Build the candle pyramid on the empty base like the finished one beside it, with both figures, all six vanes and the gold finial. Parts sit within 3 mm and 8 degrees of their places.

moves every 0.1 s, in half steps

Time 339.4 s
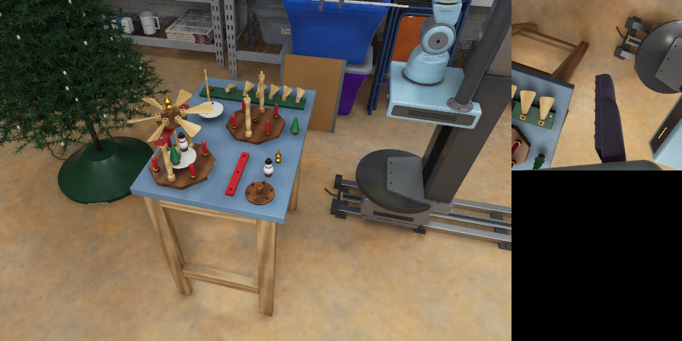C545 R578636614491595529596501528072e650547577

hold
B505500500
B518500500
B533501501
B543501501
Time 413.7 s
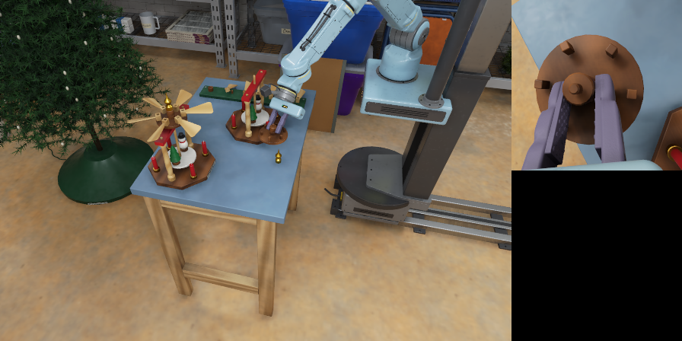C545 R506670467459570442418499557021e582583526

R502436602500498500500e523438560
R496438603e519448563
R488440605500498498500e517454563
R485442599
R485448591500498500500
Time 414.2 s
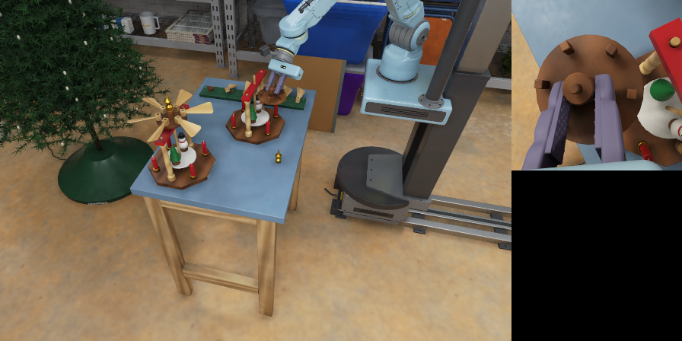C545 R505653494460570441417499555021e588569543

R488458577
R490468557
R495480536
R495490518
hold
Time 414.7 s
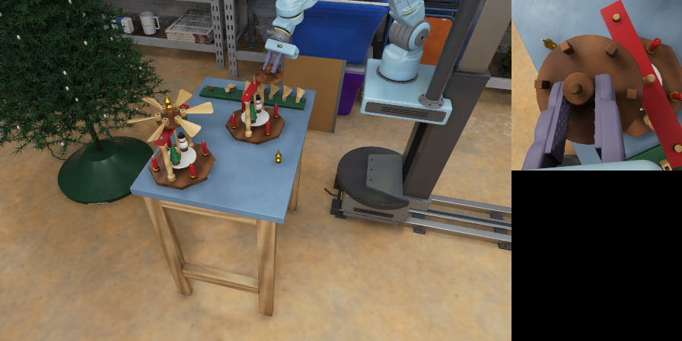C545 R503646508461570441416499554021e589564550

hold
R500500500
R498500502
R486500507
R475500516
R466500523
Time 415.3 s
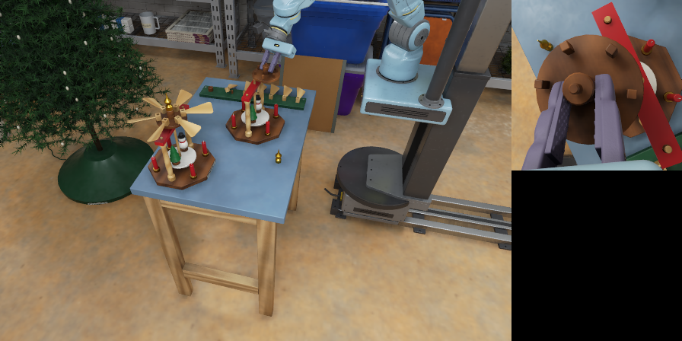C545 R500646510461570441416499554021e588565550

R460500525
R461502521
R469502518
R483508511
R492512505
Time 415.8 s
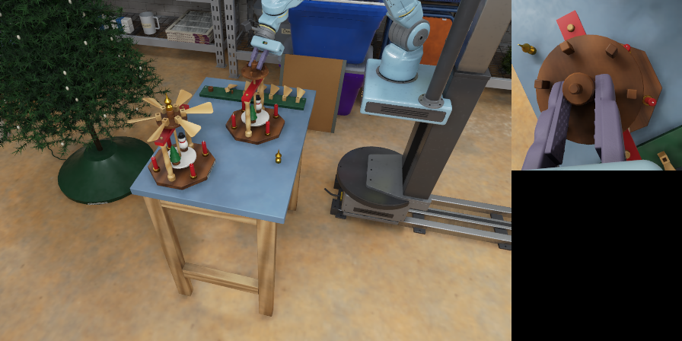C545 R492646515461570441416499554021e581569552

R498508500
hold
hold
hold
R500504500
R500508500
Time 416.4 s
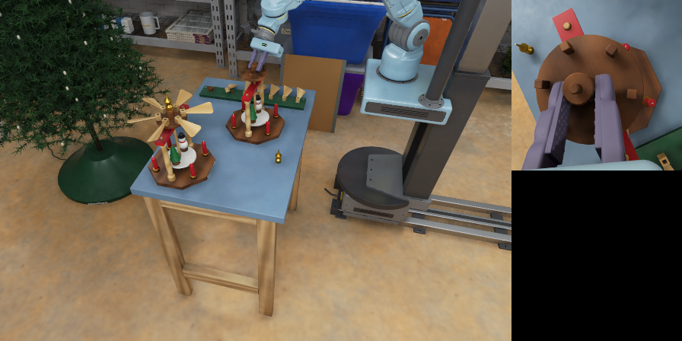C545 R491648515460570441416499554021e581570552

R500512500
R500510500
R500510500
R500510500
R500510500
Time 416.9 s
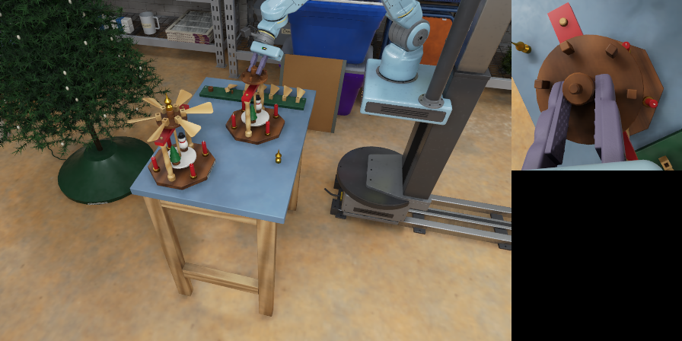C545 R491652515460570441416499554021e579571552

R500510500
R500510500
R500510500
R500510500
R500510500
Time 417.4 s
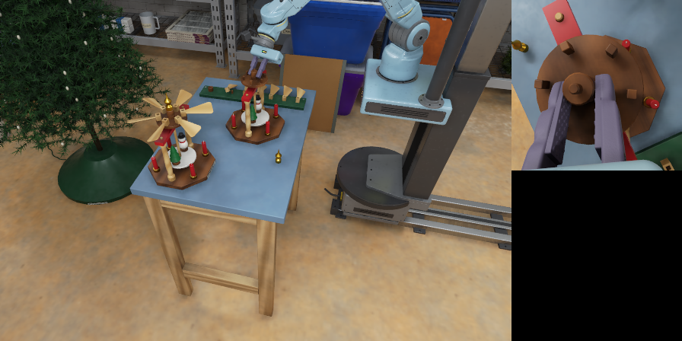C545 R491654515460570441416499555021e578572551

hold
R500500500
hold
hold
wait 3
R500500500500500500511
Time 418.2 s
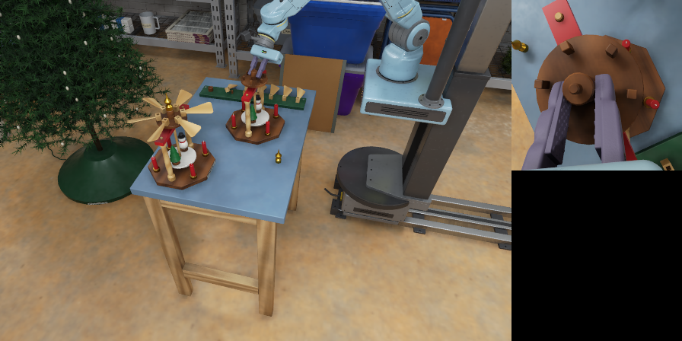C545 R491654515460570441416499555021e578572551

hold
hold
hold
hold
hold
R500484504500500500514
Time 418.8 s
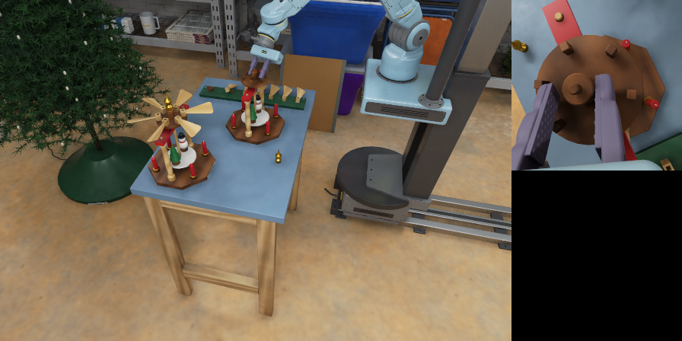C545 R491654515461570441416499554034e578572551

R501468508
R509458515502498498500
R522458522504496498500
R545472541508494495500
R568490557513492491500
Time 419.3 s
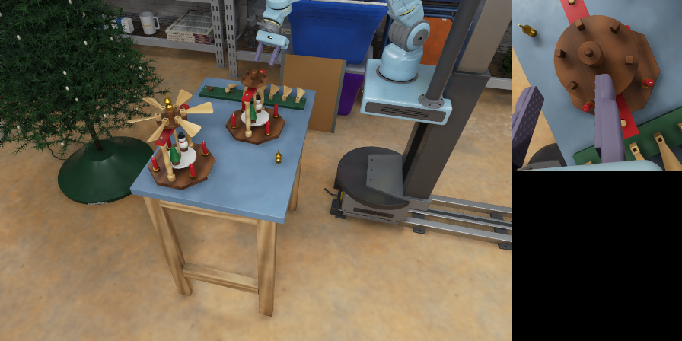C545 R499645523465574443414499551046e585566555

R583506568517488489500
R588520574521486488500
R581548568523484488500
R571576559523484488500
R551600542523484490500
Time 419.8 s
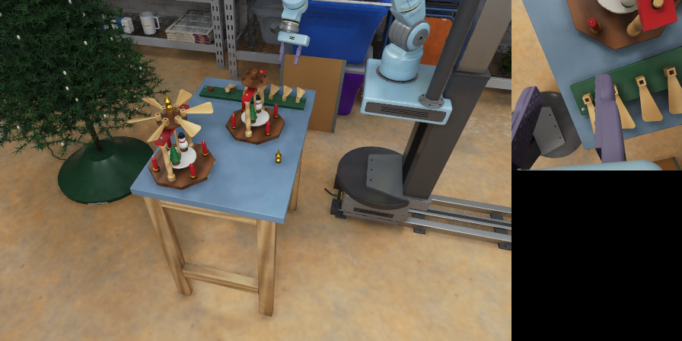C545 R519657540479587455408499539046e593560559

R536612531523486490500
R530618526521486490500e445544466
R528614524519488493500
R524600520518490493500
R519584519516490493500
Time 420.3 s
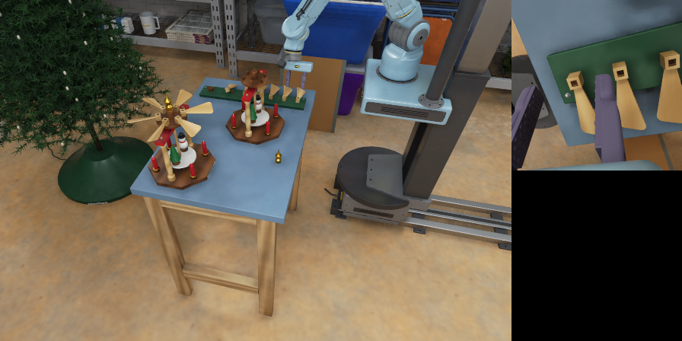C545 R526685546490594469404499529046e579571552

R515562513512492495500
R511542509508496497500
R506520506
hold
hold
hold
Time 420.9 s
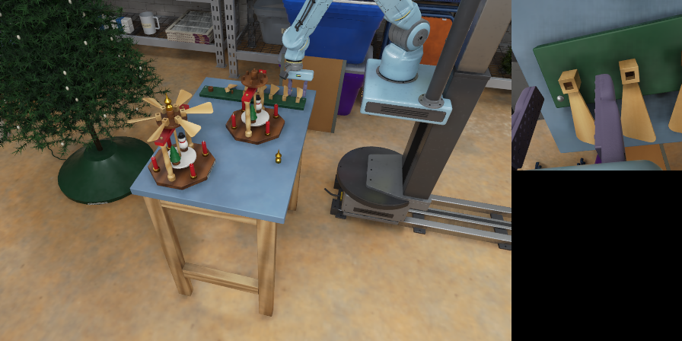C545 R529695548494596474403500525046e574577550

R481504507500500500479
R463510515
R459516517500498500500
R467518512
R482522505500500502500
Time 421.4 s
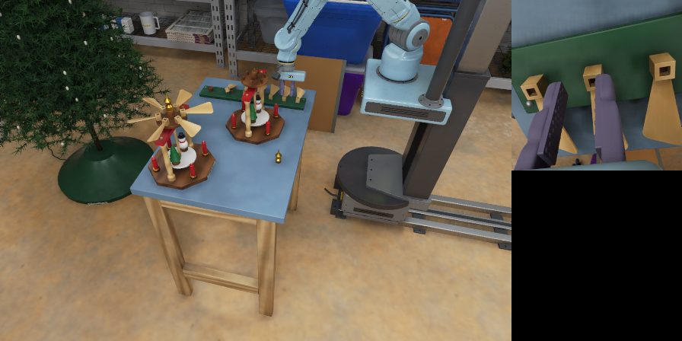C545 R521698551494596474403500524025e569581551

R496526502
R502516500
hold
hold
hold
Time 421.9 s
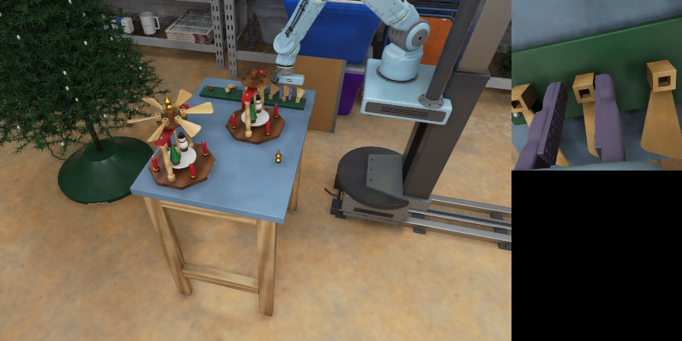C545 R521701552493596474403499525025e566584551

R500500500500500500475
hold
hold
hold
hold
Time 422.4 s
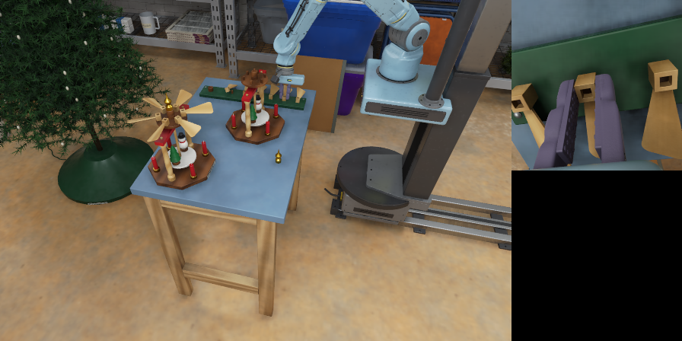C545 R521701551493596474403500525014e567584551

hold
R498484500
R498468498498500500500
R507460483492500503500
R517458465484500503500
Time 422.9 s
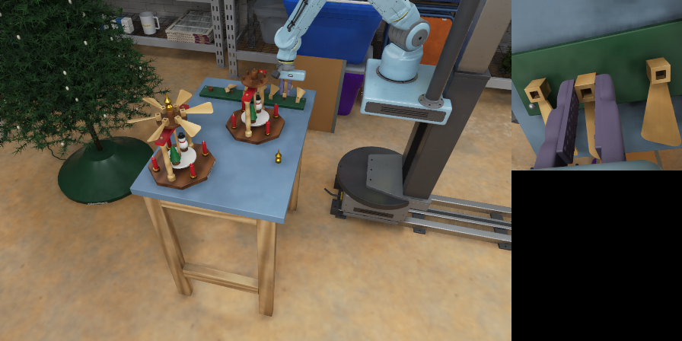C545 R522695549492595470403500524014e570580552

R530450444476500506500
R539440427469500508500
R544432417465504509500e548450526
R546430414465510511500
R539438425473526510500
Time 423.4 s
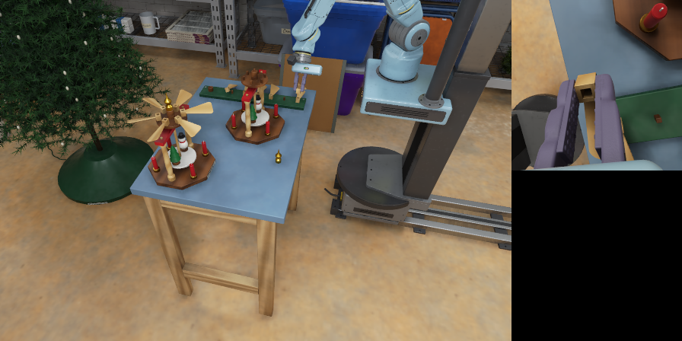C545 R533677528481582445405499531014e582567559

R528452444482540505500
R522458450488544505500
R509460459494552502500
R498464468500560498500
R484466475502566496500
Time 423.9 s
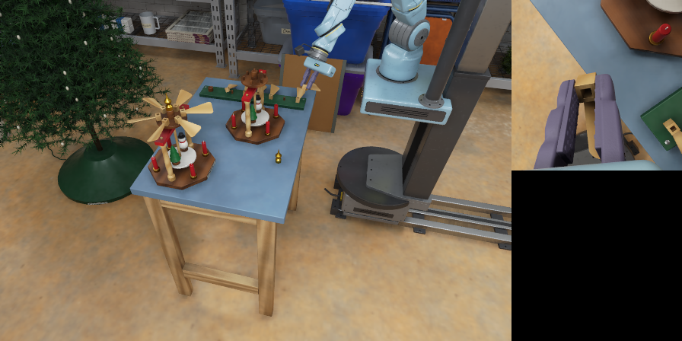C545 R536667517455578456431501572014e598558555

R460462481503576492500
R441460486505580488500
R435460489505580484500
R437462491505576484500
R437464491503574482500
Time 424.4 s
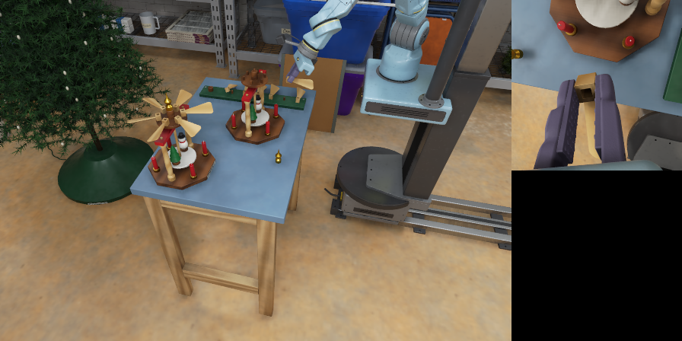C545 R521656513449586496497503600014e604560542

R439466491499572480500e472536452
R443466492494572478500e461540457
R447466486492570477500e447546466
R447468488490568475500e438552471
R453474489490562477500
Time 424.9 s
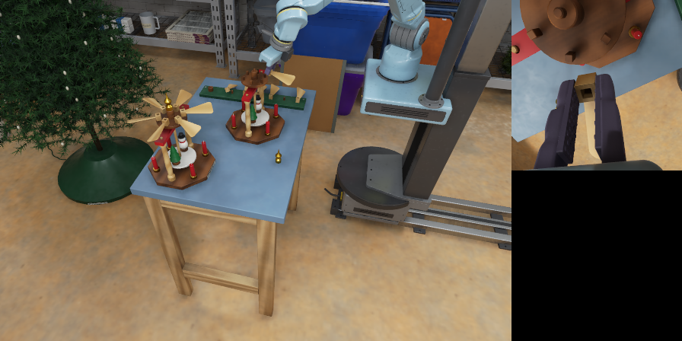C545 R506647510474595515560503580014e592571532

R463482489491550481500
R477506494493530488500
R490520499498514496500
R498514500500504498500
hold
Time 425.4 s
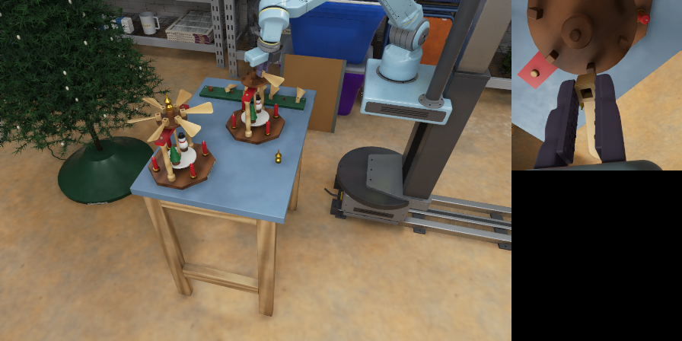C545 R501648509485598516574501567014e583580529

hold
hold
R500502500
R500506502502498502500
R498510502
R498512500
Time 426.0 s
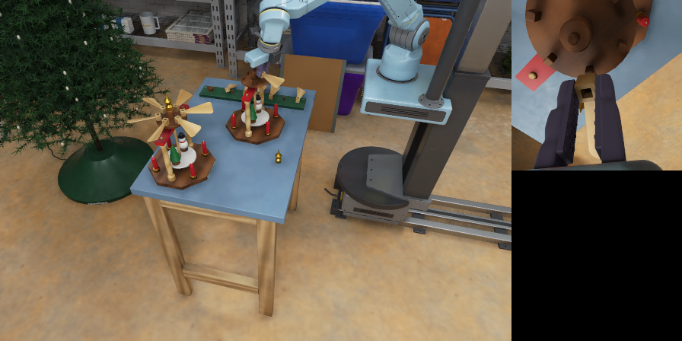C545 R501649509484597517574501567014e583580529

R498512502502500500500
R500512502
R500512500
R500512500
R500510500
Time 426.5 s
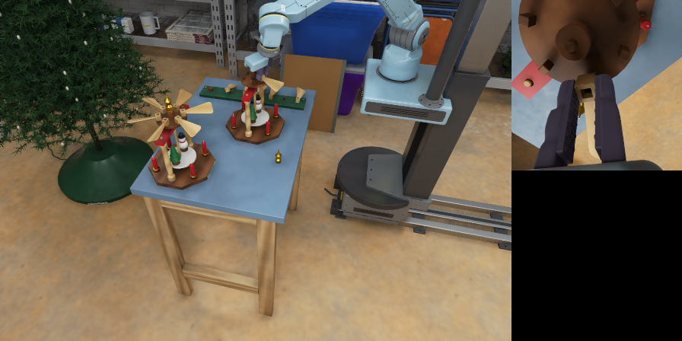C545 R501653509484597517574500567014e582581528

R500510500
R502512498500498500500
R502512500
R500510500
hold
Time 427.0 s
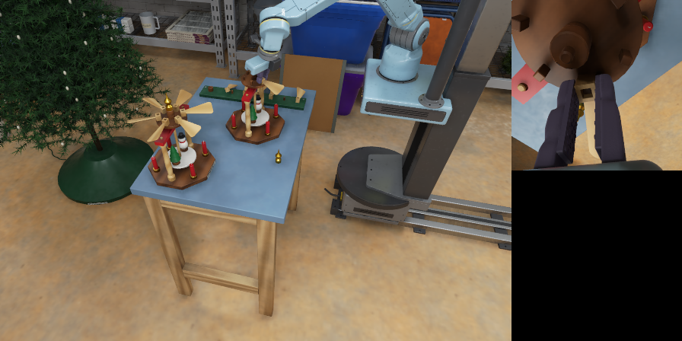C545 R501655509484597517573500568014e582581528

R500500500
R500500500
hold
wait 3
R500500500500500500510
R500500500500500500506
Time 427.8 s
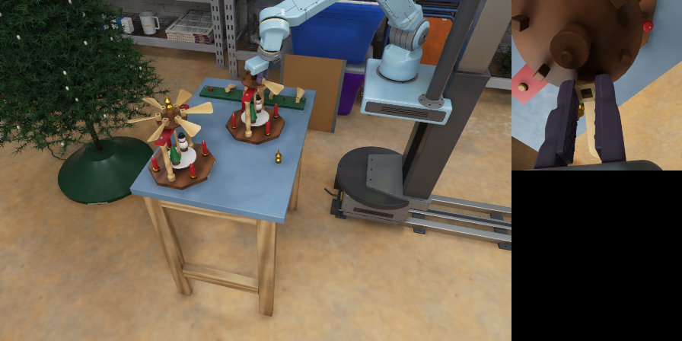C545 R501655509484597517573500568016e582581528

hold
R500500500
hold
hold
R502482502
R502464506500502500500
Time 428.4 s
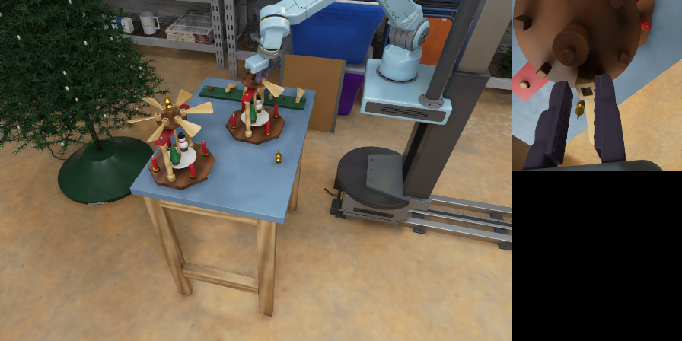C545 R501654509484597517573500568020e583581528

R492450521498508500500
R477442538498516498500
R464432559500526498500
R459434571500532498500
R452470582498536498500
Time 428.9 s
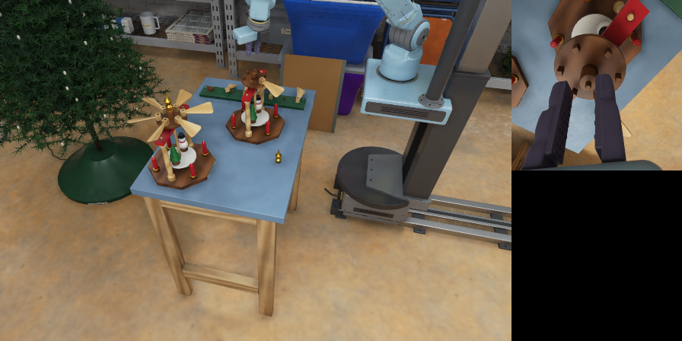C545 R494636524489598519586500551020e579580535

R450518586496540498500
R454562580498538498500
R461586569498534498500e453546514
R465596563498532498500
R465598563498532500500
